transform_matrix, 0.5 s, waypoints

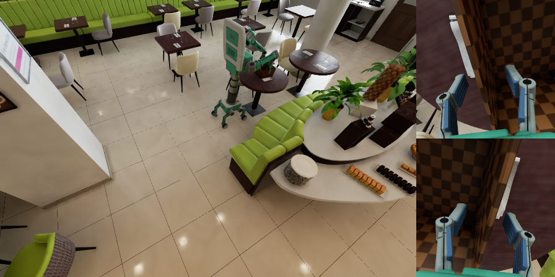R 581 -115 876, 0 0 -100, -17 -98 0, 58. L 622 111 877, 0 0 -100, -18 -98 0, 58. Base. Camera -1587 -1871 2427, 32 52 -79, 87 -50 2
right matrix: 0.985 -0.174 -0.001 0.581 -0.174 -0.985 0.001 -0.115 -0.001 -0.001 -1.000 0.876; gripper: 0.058
left matrix: 0.984 -0.176 -0.001 0.622 -0.176 -0.984 0.001 0.111 -0.001 -0.001 -1.000 0.877; gripper: 0.058
base: 0.000 0.000 0.000

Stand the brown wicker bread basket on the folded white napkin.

right matrix: 0.985 -0.172 -0.001 0.572 -0.172 -0.985 0.000 -0.117 -0.001 0.000 -1.000 0.967
left matrix: 0.984 -0.176 -0.001 0.613 -0.176 -0.984 0.001 0.115 -0.001 -0.001 -1.000 0.967
